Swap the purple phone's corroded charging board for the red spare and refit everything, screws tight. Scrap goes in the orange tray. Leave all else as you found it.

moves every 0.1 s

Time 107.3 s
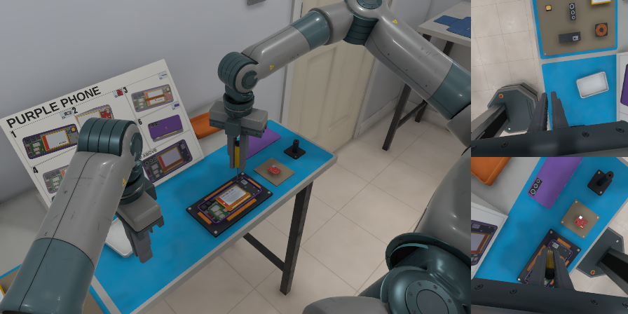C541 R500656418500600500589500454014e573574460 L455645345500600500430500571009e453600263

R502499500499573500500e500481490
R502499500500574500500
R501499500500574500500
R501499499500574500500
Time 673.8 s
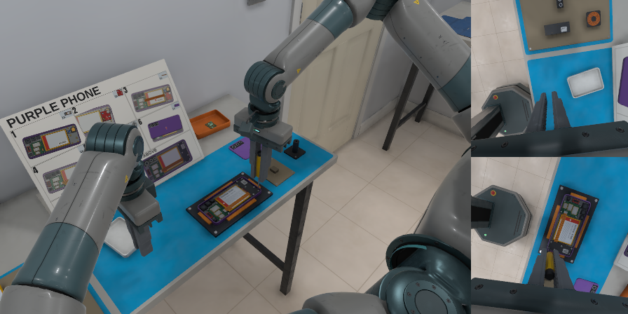C541 R513657410500600500419500559014e579557454 L452654354500600500431500573013e450602271

R502496500500474499500
R502496500500451500500
R502498500500435500500
R502499500500429501500
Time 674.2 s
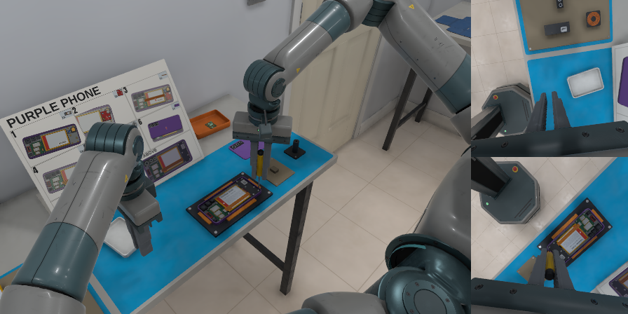C541 R514656410500600500400500506014e579562457 L452654355500600500431500573013e450601271

R502499500500427500500
R502499500500426500500
R502500500500426500500e497524511
R502500500500427500500
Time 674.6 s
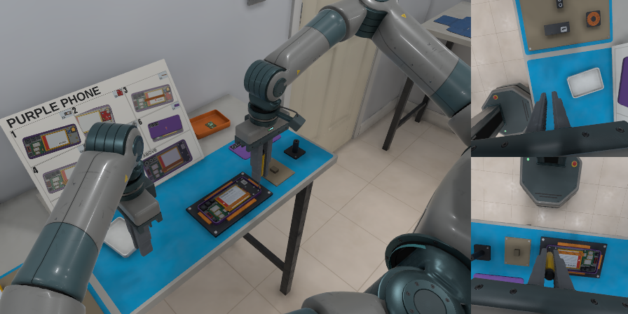C541 R514656410500600500433500426014e578571462 L452654355500600500431500573013e450601271

R501500501500428500500
R501499501500429500500
R501499501500430500500
R502499500500430500500e498519506
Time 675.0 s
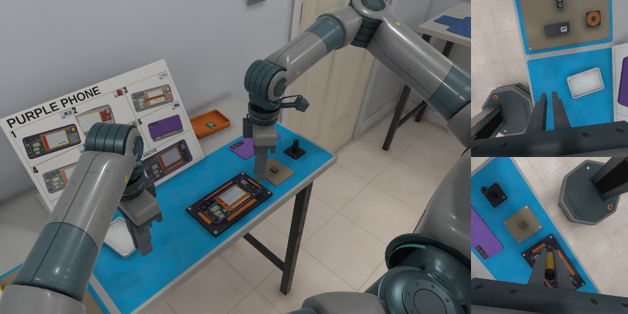C541 R514656410500600500513500401014e578578465 L452654355500600500431500573013e450601271

R502500500500430500500
R501500500500430500500
R501500500500430500500e497517504
R500499501500430500500
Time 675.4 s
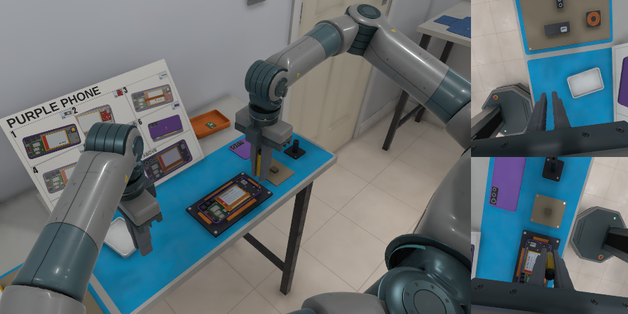C541 R514656410500600500583500444014e577584467 L452654355500600500431500573013e450602271

R501499500500430500500
R501499500500430500500
R501500500500430500500e496515501
R501500500500430499500
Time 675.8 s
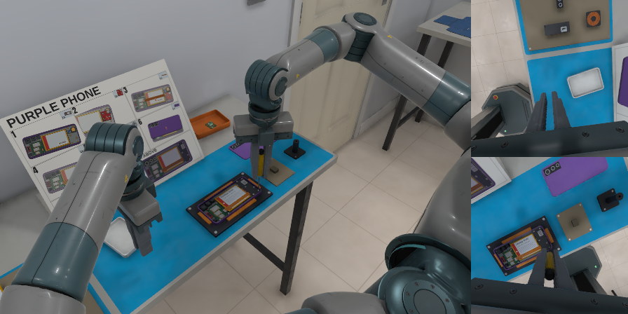C541 R514656410500600500597500525014e576590468 L452654355500600500431500573013e450602271

R501500499500430500500
R501499499501430500500
R501499499501430500500e496512500
R501499500501430500500
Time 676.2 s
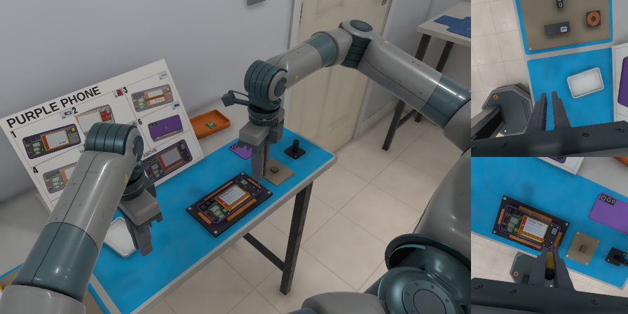C541 R513656410500600500545500589014e575594468 L452654355500600500431500573013e450602271

R501501500500437500500
R501505500500458500500
R501508500500487500500e499504500
R502506500500522500500e503484499
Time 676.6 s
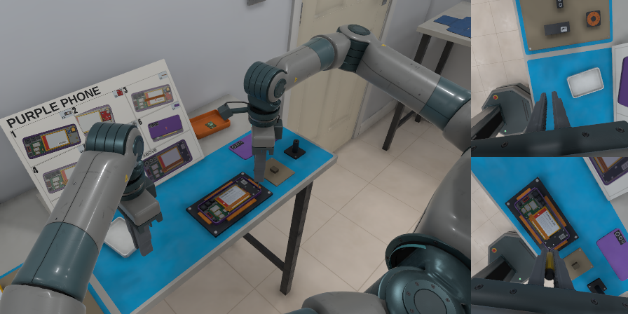C541 R513657410500600500504500600014e574597468 L452654355500600500431500573013e450601271

R502506500500549500500e504477498
R502506500500565500500e503482498
R502506500500570500500e502487498
R502506501500571500500e501490498
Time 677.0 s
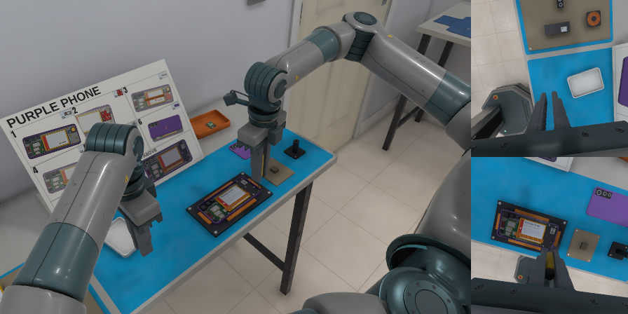C541 R513657410500600501570500571014e576589467 L452654354500600500431500573013e450602271

R502506501499571500500e503489499
R502506501499572500500
R502506500500572500500
R502506500500572500500
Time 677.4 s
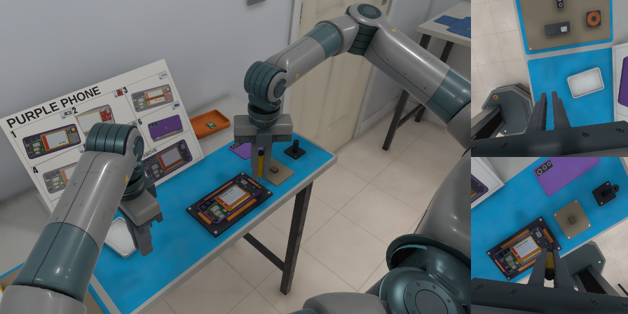C541 R514657410500600500600500494014e577584467 L452654354500600500431500573013e450602271

R502506500500572500500
R502506500500572501500e502488497
R502506500500572501500e502484495
R502506500500571500500e501482493
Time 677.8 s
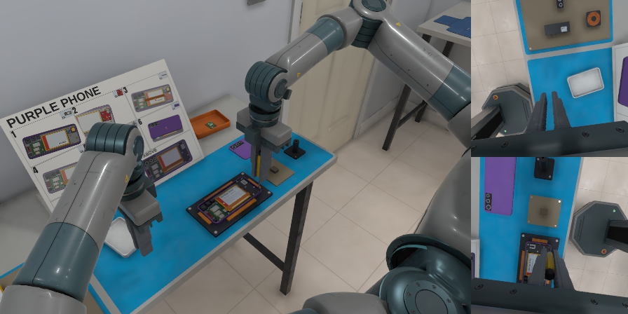C541 R514657410500600500561500421014e578579465 L452654354500600500431500573013e450602271

R501506500500571500500
R501506500500572500500
R501506500500574500500
R501506500500575500500
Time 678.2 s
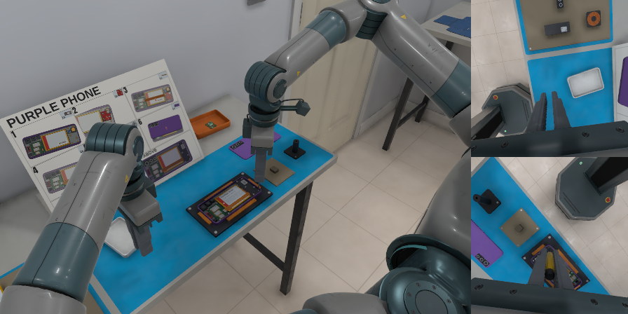C541 R514657410500600500480500402014e578572462 L452654354500600500431500573013e450602271

R501506500500575500500e499480488
R501506500501575500500
R501506500501575500500
R501506500501575500500
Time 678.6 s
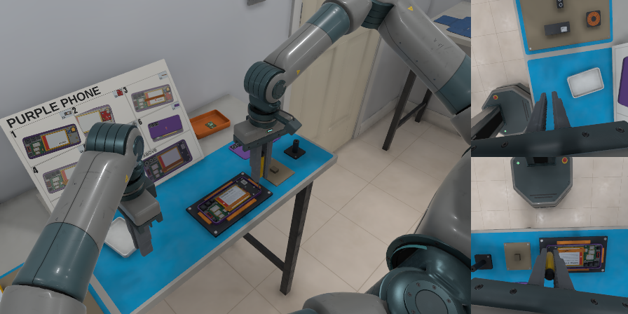C541 R514657409500600500411500455014e579564458 L452654354500600500431500573013e450602271

R501506500500575500500
R501506501500575500500e498476480
R502506501500576500500
R502506500500562500500
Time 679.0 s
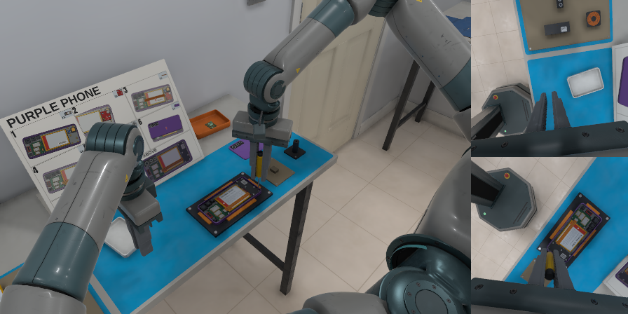C541 R513657410500600499409500541014e579555452 L452654354500600500431500573013e450602271

R502506500501538500500
hold
hold
hold
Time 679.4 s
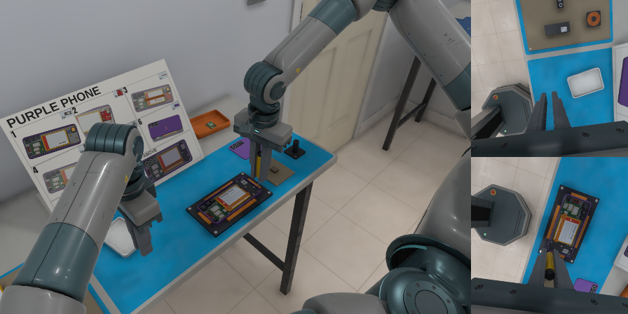C541 R513657409500600500420499559014e579551448 L452654354500600500431500573013e450602271

hold
R502501500
R502497500500496500500
R502496500500475500500
R502496500500451500500
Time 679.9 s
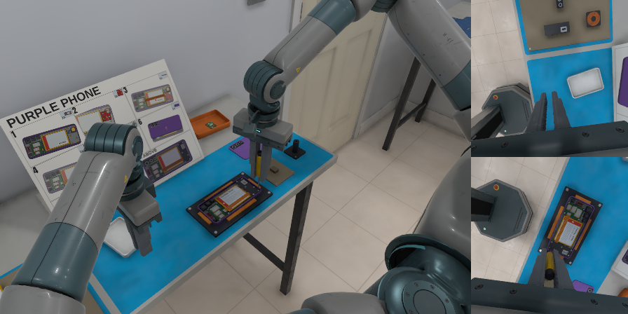C541 R513657409500600500411500545014e579551449 L452654355500600500431500573013e450602271

R502497500500434500500
R502499501500428500500
R502500500500427500500
R502500500500427500500
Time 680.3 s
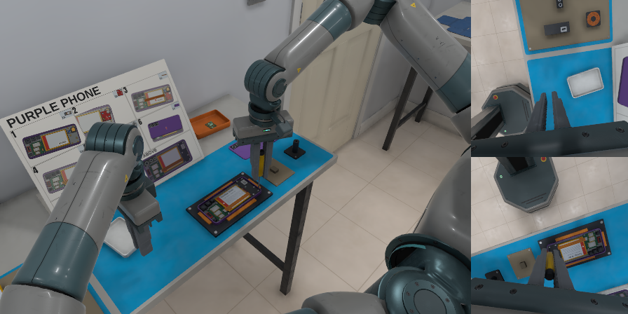C541 R514656410500600500407500462014e579561456 L452654355500600500431500573013e450601271

R502500500500427500500e497526515
R501499501500427500500
R501499501500427500500
R501500501500427500500
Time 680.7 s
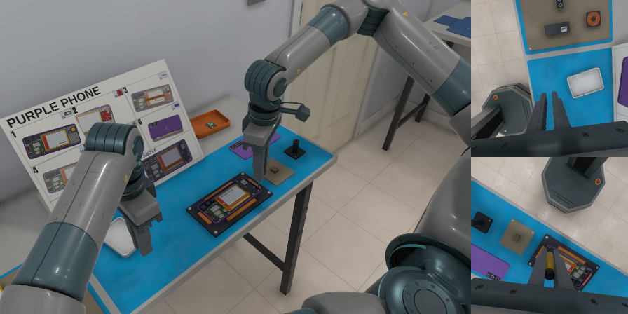C541 R514656410500600500471500404014e579569461 L452654354500600500431500573013e450601271

R502500500500427500500e497523509
R502500500500428500500
R501499500500429500500
R501499500500430500500
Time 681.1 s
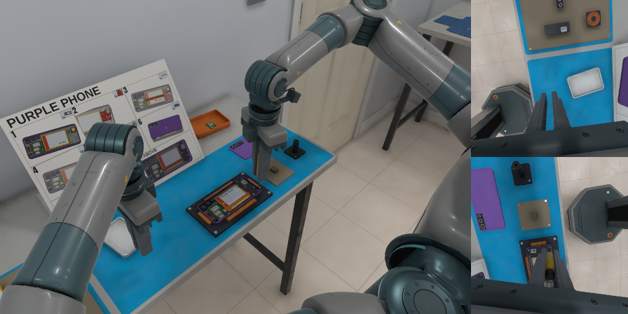C541 R514656410500600500555500416014e578577465 L452654354500600500431500573013e450602271

R501499501500430500500e497518505
R501500501500430500500
R501500500500430500500
R501500499500430500500
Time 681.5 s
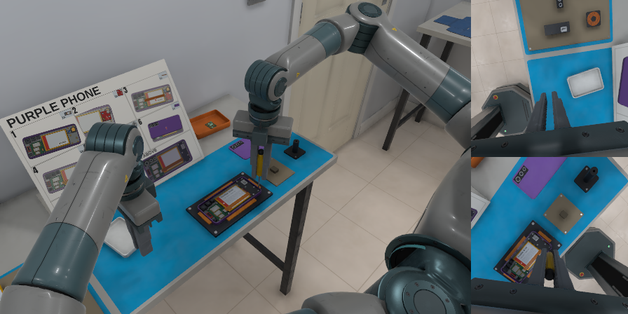C541 R514656410500600500599500486014e577583467 L452654355500600500431500573013e450602271

R501499500500430500500e496515502
R501499500500430500500
R501500500500430500500
R501500499500430500500
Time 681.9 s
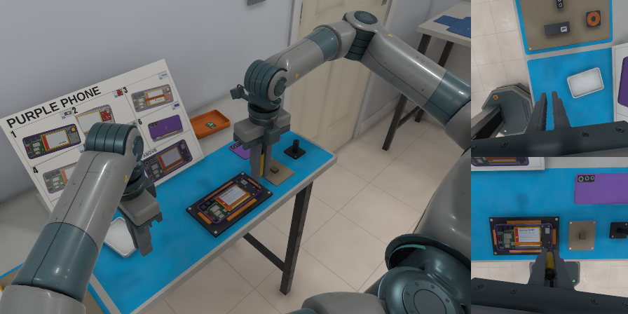C541 R513656410500600500576500565014e576589468 L452654355500600500431500573013e450602271

R501500499501430500500
R501499499501430500500e496512500
R501501500501439500500
R501504500500461500500
